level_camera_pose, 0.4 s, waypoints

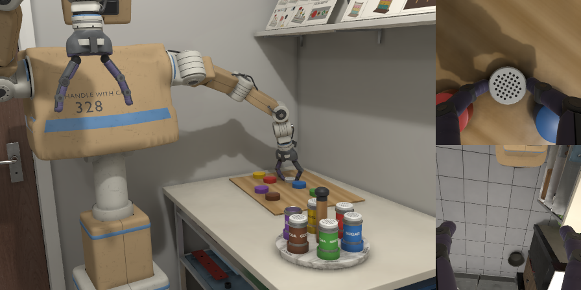R -265 99 962, 0 100 0, 88 0 48, 126, tips 0 -74 146, 0 74 147. L 278 543 1831, 16 95 25, 83 0 -55, 43, tips 0 29 146, 0 -30 146. Base. Camera 568, -1 21 98, 100 4 0
R434525491500600500588500548126t500500500i500500500 L570636708516595525583500445043t500500500i500500500 B500500500

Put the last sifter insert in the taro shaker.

L569628703517595525582500443026t500487497i500518495
